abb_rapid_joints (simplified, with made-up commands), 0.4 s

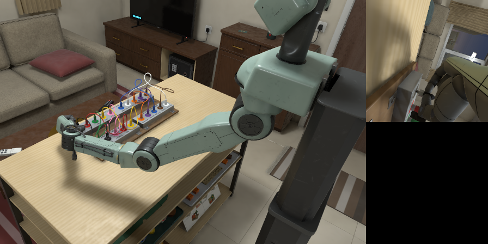R joints -16 43 44 -71 -51 5, 879 14 72, 27 -88 -38, 96 29 2, 0, tips 23 42 129, 25 67 131, 8 54 76, -14 52 67. Torso joints 584. Base. Camera -118 680 931, 43 -69 -58, -81 -58 9
MoveAbsJ [-15.7,43.2,43.9,-70.6,-50.5,4.6], v10, fine, tool0;
g_MoveTo 0.0;
Set_thumb [23.1,42.3,128.6];
Set_index [24.5,66.7,131.0];
Set_middle [8.2,54.3,75.9];
Set_ring [-14.0,51.6,67.3];
Set_torso [584.1];
Set_base [0.0,0.0,0.0];

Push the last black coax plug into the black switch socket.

MoveAbsJ [-15.6,43.3,42.6,-71.5,-50.1,5.9], v20, fine, tool0;
Set_thumb [25.7,59.9,119.1];
Set_index [28.2,50.1,120.5];
Set_middle [8.2,54.3,76.1];
Set_ring [-13.9,51.1,67.8];
Set_base [-0.1,0.0,0.0];
